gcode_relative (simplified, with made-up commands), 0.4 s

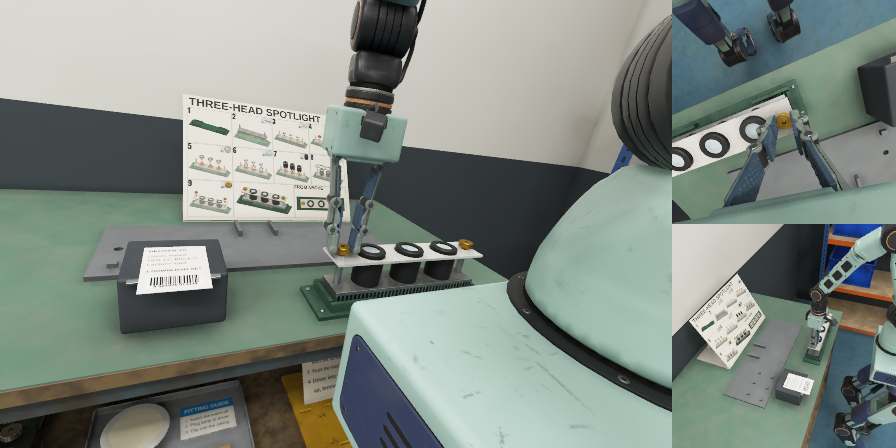R 362 23 112, -1 1 -100, 13 99 1, 22. Base. Camera -36 254 291, 83 -45 -33, -42 -90 15

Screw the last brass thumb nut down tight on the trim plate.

G91 G1 X0.4 Y-0.6 Z-0.1 A-0.4 B-0.1 C-0.3 S36.5
